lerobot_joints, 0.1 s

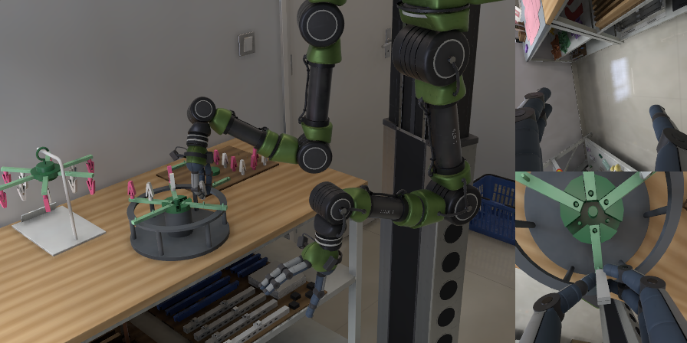R joints 26 -2 123 34 -107 120, 416 -332 152, -7 -8 -99, -67 -74 11, 5, tips 0 -11 144, 12 11 146, -12 11 146. L joints 0 -20 130 0 -105 0, 431 221 124, 71 0 -71, -71 0 -71, 126, tips 0 75 145, 12 -74 147, -12 -74 147. Torso joints 695. Base. Camera 967 1251 955, -38 -83 -41, -90 44 -5
{"right_j1.pos": 25.6, "right_j2.pos": -2.3, "right_j3.pos": 122.7, "right_j4.pos": 34.0, "right_j5.pos": -106.5, "right_j6.pos": 120.3, "right_grip.pos": 4, "right_thumb_x.pos": 0.0, "right_thumb_y.pos": -11.5, "right_thumb_z.pos": 144.2, "right_index_x.pos": 11.5, "right_index_y.pos": 11.4, "right_index_z.pos": 145.9, "right_middle_x.pos": -11.5, "right_middle_y.pos": 10.5, "right_middle_z.pos": 146.1, "left_j1.pos": -0.2, "left_j2.pos": -20.1, "left_j3.pos": 129.9, "left_j4.pos": -0.2, "left_j5.pos": -104.7, "left_j6.pos": 0.4, "left_grip.pos": 100, "left_thumb_x.pos": 0.0, "left_thumb_y.pos": 75.2, "left_thumb_z.pos": 145.4, "left_index_x.pos": 11.5, "left_index_y.pos": -74.1, "left_index_z.pos": 146.5, "left_middle_x.pos": -11.5, "left_middle_y.pos": -74.1, "left_middle_z.pos": 146.5, "t1.pos": 694.9, "forward.pos": 0.0, "left.pos": 0.0, "turn_left.pos": 0.0}

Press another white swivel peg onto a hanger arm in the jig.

{"right_j1.pos": 25.7, "right_j2.pos": -2.2, "right_j3.pos": 122.5, "right_j4.pos": 34.2, "right_j5.pos": -106.3, "right_j6.pos": 120.3, "right_grip.pos": 0, "right_thumb_x.pos": 0.0, "right_thumb_y.pos": 3.6, "right_thumb_z.pos": 137.2, "right_index_x.pos": 11.5, "right_index_y.pos": -2.4, "right_index_z.pos": 139.9, "right_middle_x.pos": -11.5, "right_middle_y.pos": -3.3, "right_middle_z.pos": 140.1, "left_j1.pos": -0.2, "left_j2.pos": -20.0, "left_j3.pos": 129.8, "left_j4.pos": -0.2, "left_j5.pos": -104.7, "left_j6.pos": 0.3, "left_grip.pos": 100, "left_thumb_x.pos": 0.0, "left_thumb_y.pos": 75.2, "left_thumb_z.pos": 145.4, "left_index_x.pos": 11.5, "left_index_y.pos": -74.1, "left_index_z.pos": 146.5, "left_middle_x.pos": -11.5, "left_middle_y.pos": -74.1, "left_middle_z.pos": 146.5, "t1.pos": 694.9, "forward.pos": 0.0, "left.pos": 0.1, "turn_left.pos": 0.0}
